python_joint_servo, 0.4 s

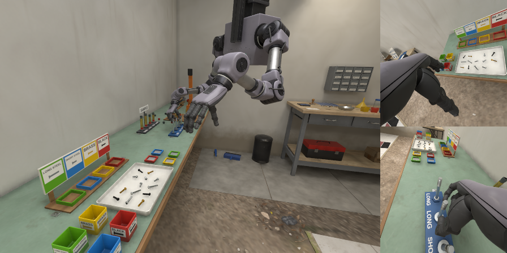R joints -13 25 101 54 -62 -16, 363 -299 70, -21 32 -93, 93 35 -9, 24, tips 15 20 108, 23 73 109, 5 44 71, -11 41 64, -27 38 58. L joints 25 25 91 25 -79 1, 592 425 282, 0 0 -100, -100 0 0, 96, tips 15 12 123, 26 -105 124, 5 -106 125, -16 -106 122, -40 -102 103. Torso joints 647. Base. Camera 907 911 464, -46 -83 -31, -88 48 2
right.servo_j([-0.223, 0.437, 1.759, 0.939, -1.081, -0.286])
right.gripper.move(0.024)
right.move_thumb(0.015, 0.020, 0.108)
right.move_index(0.023, 0.073, 0.109)
right.move_middle(0.005, 0.044, 0.071)
right.move_ring(-0.011, 0.041, 0.064)
right.move_little(-0.027, 0.038, 0.058)
left.servo_j([0.429, 0.433, 1.594, 0.432, -1.375, 0.010])
left.gripper.move(0.096)
left.move_thumb(0.015, 0.012, 0.123)
left.move_index(0.026, -0.105, 0.124)
left.move_middle(0.005, -0.106, 0.125)
left.move_ring(-0.016, -0.106, 0.122)
left.move_little(-0.040, -0.102, 0.103)
torso.move(0.647)
base.move(0.000, 0.000, 0.000)

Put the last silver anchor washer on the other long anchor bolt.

right.servo_j([-0.365, 0.545, 2.017, 0.837, -1.031, 0.043])
right.move_thumb(0.015, 0.019, 0.108)
right.move_middle(0.005, 0.043, 0.074)
right.move_ring(-0.012, 0.040, 0.066)
right.move_little(-0.027, 0.038, 0.060)
left.servo_j([0.425, 0.435, 1.597, 0.433, -1.375, 0.011])
